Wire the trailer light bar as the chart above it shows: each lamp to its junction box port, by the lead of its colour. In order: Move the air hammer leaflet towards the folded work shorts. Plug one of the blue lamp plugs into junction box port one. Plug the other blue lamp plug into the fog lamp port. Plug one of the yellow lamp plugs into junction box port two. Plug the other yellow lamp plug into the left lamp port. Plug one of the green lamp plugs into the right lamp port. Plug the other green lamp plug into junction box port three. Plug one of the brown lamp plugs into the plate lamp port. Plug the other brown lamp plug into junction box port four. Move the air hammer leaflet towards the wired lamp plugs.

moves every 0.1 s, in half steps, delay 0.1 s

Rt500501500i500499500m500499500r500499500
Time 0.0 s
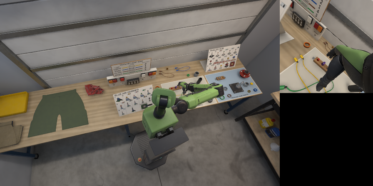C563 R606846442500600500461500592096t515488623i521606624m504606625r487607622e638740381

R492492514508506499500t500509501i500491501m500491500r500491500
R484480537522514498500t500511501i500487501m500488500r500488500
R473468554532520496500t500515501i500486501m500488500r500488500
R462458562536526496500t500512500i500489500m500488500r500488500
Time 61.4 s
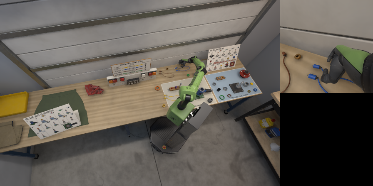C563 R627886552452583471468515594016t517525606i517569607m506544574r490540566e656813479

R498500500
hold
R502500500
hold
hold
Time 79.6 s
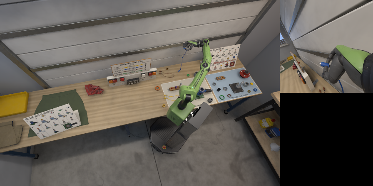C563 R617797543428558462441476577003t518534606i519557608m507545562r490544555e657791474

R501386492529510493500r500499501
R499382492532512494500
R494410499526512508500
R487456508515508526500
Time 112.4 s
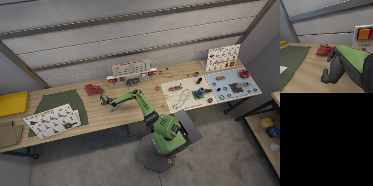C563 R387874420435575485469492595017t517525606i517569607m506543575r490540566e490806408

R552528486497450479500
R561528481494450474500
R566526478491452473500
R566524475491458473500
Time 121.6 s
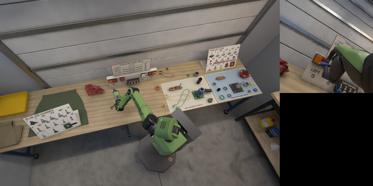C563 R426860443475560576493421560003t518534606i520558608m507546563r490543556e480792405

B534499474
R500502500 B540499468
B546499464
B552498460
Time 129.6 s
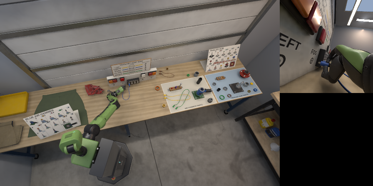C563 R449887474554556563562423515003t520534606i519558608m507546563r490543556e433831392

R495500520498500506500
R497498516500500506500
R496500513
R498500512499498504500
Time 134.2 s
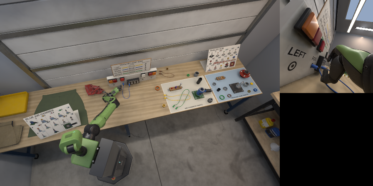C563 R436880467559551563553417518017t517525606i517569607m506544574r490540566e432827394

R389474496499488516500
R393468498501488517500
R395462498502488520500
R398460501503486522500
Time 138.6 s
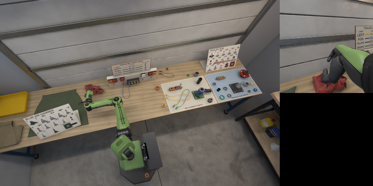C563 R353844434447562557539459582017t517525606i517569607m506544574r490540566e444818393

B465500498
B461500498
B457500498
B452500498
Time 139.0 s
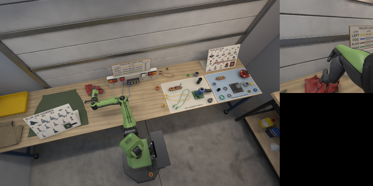C563 R367844437447562557540459582017t517525606i517569607m506544574r490540566e458818396

B447500498
B444500498
B441500498
B438500497
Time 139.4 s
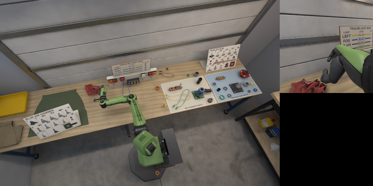C563 R388844442447562558540459582017t517525606i517569607m506544574r490540566e480818400

B435500497
B433500498
B430500498
B428500498
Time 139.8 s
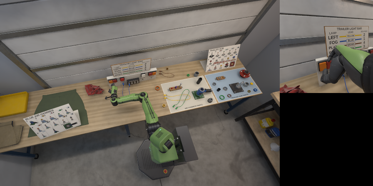C563 R419844448448562558541459581017t517525606i517569607m506544574r490540566e507818406

B426500497
B424500497
B423500497
B423500498
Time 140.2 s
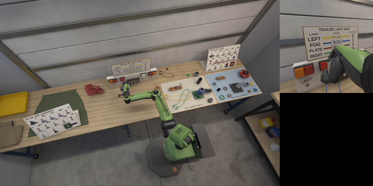C563 R451844454448562558541459581017t517525606i517569607m506544574r490540566e539818411

B423500497
B422500497
B423500497
B423500498
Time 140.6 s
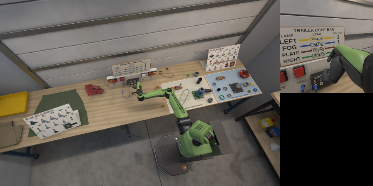C563 R480844460448562559542459581017t517525606i517569607m506544574r490540566e572818417

B424500497
B426500497
B427500497
B429500498
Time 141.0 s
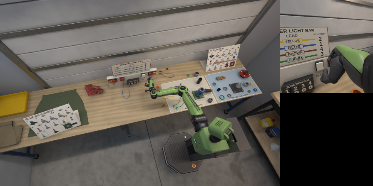C563 R513843466449562559542459581017t517525606i517569607m506544574r490540566e604818423

B431500498
B435500498
B437500497
B440500497
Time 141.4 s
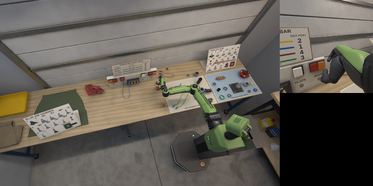C563 R547843472449562559543459580017t517525606i517569607m506544574r490540566e634818427

B444500498
B447500498
B451500498
B455500498
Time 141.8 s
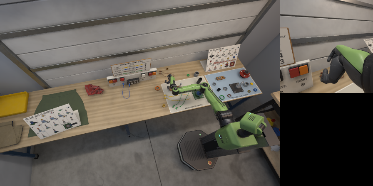C563 R572843476449562559543459580017t517525606i517569607m506544574r490540566e658818431

B459500499
B464500499
B468500499
B473500499
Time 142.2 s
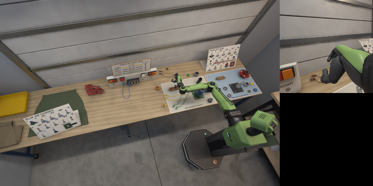C563 R588843479449562560543459580017t517525606i517569607m506544574r490540566e676818434

B478500499
B483500499
B488500500
B493500501
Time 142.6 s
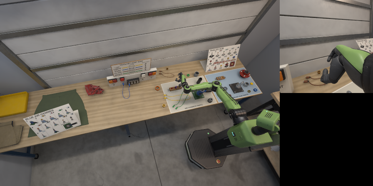C563 R600843481450562560544459580017t517525606i517569607m506544574r490540566e686818435

hold
hold
hold
hold
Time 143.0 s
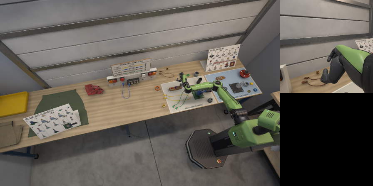C563 R602843482450562560544459580017t517525606i517569607m506544574r490540566e688818436

hold
R495522490495496496500 B500500500
R489548480488492492500
R483568467482488490500
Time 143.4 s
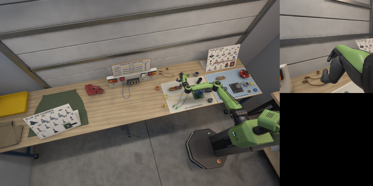C563 R601844481450563560543459580017t517525606i517569607m506544574r490540566e688819435

R478576458481484489500
R473582445479482487500
R467584437478480486500
R464582429479476487500
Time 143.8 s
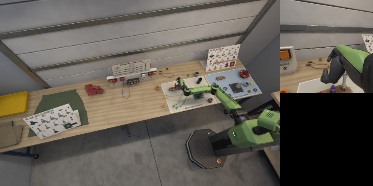C563 R598859473450573546532466588017t517525606i517569607m506544574r490540566e687831431

R462576425481476489500
R463564426482476493500
R465554430484478494500
R468544436487482497500
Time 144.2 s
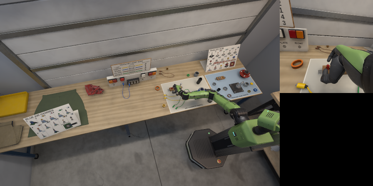C563 R590877456451584524513480597017t517525606i517569607m506544574r490540566e684844423

R472536441490484496500
R478528452491486498500
R482520463494488498500
R489510480
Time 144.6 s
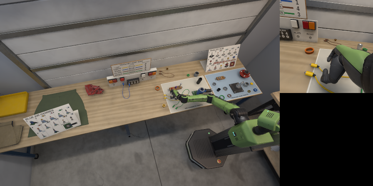C563 R584885443451587511500487599017t517525606i517569607m506544574r490540566e682851416

R497504492
hold
hold
hold
R485496495497500500500
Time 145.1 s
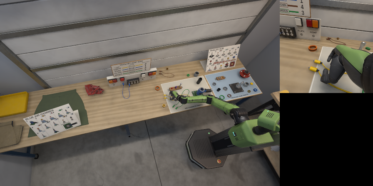C563 R583886441452587509497489599017t517525606i517569607m506544574r490540566e681853414

R471492494494500500500
R460492492493500502500
R458500493492500501500
R466514494492500501500
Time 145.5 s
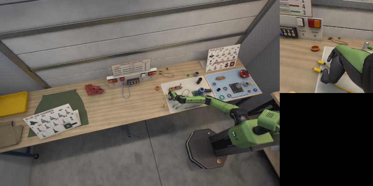C563 R578885440451587506497492600017t517525606i517569607m506544574r490540566e676853411

R477524496492500501500
R489530498494502500500
R496528499494500500500
R498526499
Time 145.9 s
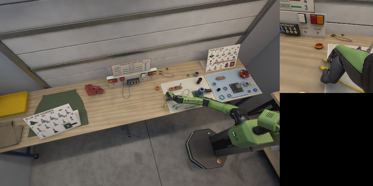C563 R572890439451587501498498600017t517525606i517569607m506544574r490540566e670855407

R501522498497500500500
R501516496497500500500
R501512490497500500500
R501510490497500500500
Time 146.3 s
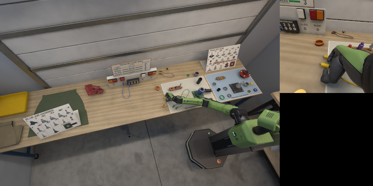C563 R572894438451587499498500600017t517525606i517569607m506544574r490540566e670856405

R501512490
R499512492497500500500
R499510492
hold
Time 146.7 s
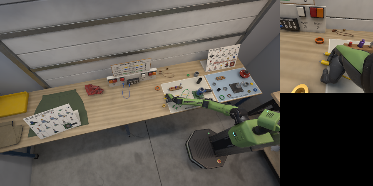C563 R572897436451587498498501600017t517525606i517569607m506544574r490540566e670857404

Rt500504500i500496500
Rt500505500
hold
Ri500496501
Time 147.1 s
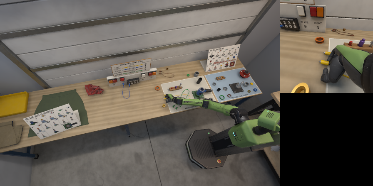C563 R572897436451587497498502600013t517527606i517568607m506544574r490540566e670857404

Ri500496501
Rt500501500i500496500
Rt500502500i500495500
Rt500503500i500495500
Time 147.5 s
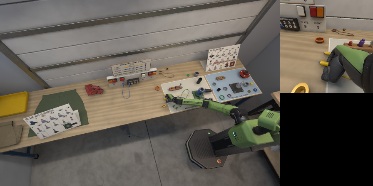C563 R572897436451587497498502600009t517530606i518564608m506543574r490540566e670857404

Rt500503500i500495500
Rt500503500i500495500
Ri500498500
Rt500499499i500498499
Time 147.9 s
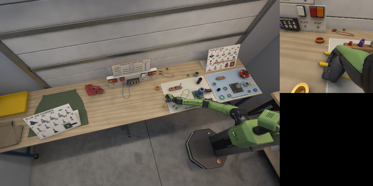C563 R572897436451587497498502600004t517533607i518560608m506543574r490540566e670857404

Rt501502498i501496498m500500498r500500498
Rt501504497i501494497m500500497r500500497
Ri501495498m500500497
R500502500t501505498i501495498m500500497r500500497
